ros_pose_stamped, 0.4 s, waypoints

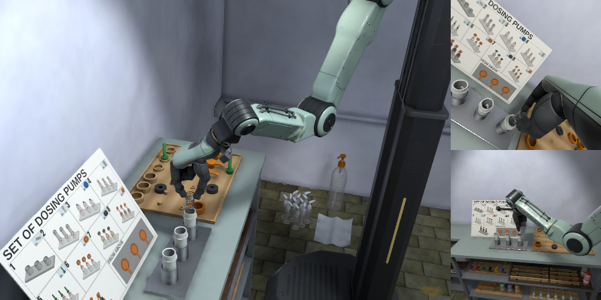R 510 447 159, 0 -1 -100, 100 -6 0, 10, tips 20 34 148, 21 71 150, 8 54 76, -14 51 68. Camera 267 1446 883, 13 -86 -50, -98 -17 4
pose: {position: {x: 0.5102, y: 0.4471, z: 0.1586}, orientation: {x: 0.729, y: 0.685, z: -0.002, w: 0.002}}
gripper: {position: 0.0095}
thumb: {thumb_x: 0.0198, thumb_y: 0.0341, thumb_z: 0.1485}
index: {index_x: 0.0213, index_y: 0.0711, index_z: 0.1501}
middle: {middle_x: 0.0084, middle_y: 0.0543, middle_z: 0.0758}
ring: {ring_x: -0.0137, ring_y: 0.0513, ring_z: 0.0676}

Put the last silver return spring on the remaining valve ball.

pose: {position: {x: 0.5094, y: 0.4497, z: 0.1564}, orientation: {x: 0.728, y: 0.685, z: -0.001, w: 0.000}}
gripper: {position: 0.0000}
thumb: {thumb_x: 0.0209, thumb_y: 0.0465, thumb_z: 0.1452}
index: {index_x: 0.0233, index_y: 0.0591, index_z: 0.1463}
middle: {middle_x: 0.0083, middle_y: 0.0538, middle_z: 0.0760}
ring: {ring_x: -0.0136, ring_y: 0.0505, ring_z: 0.0681}
